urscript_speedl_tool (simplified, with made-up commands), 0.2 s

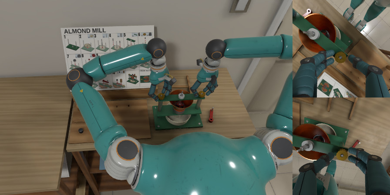R 258 711 622, 0 100 1, 92 -1 39, 35, tips 0 -26 145, 12 26 147, -12 25 147. L 79 711 605, 14 99 -9, -74 4 -68, 34, tips 0 26 146, 12 -25 146, -12 -26 147. Base. Camera 890, 2 77 64, 100 -2 0

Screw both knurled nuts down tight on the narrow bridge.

right: speedl(in_tool([-0.002, 0.001, 0.003, 0.00, -0.01, -1.00]), a=5)
right: rq_move(185)
right: set_thumb([0.000, 0.000, 0.000])
right: set_index([0.000, 0.000, 0.000])
right: set_middle([0.000, 0.000, 0.000])
left: speedl(in_tool([0.000, 0.001, 0.003, 0.16, -0.04, -0.99]), a=5)
left: rq_move(185)
left: set_thumb([0.000, 0.000, 0.000])
left: set_index([0.000, 0.000, 0.000])
left: set_middle([0.000, 0.000, 0.000])
set_base([0.000, 0.000, 0.00])
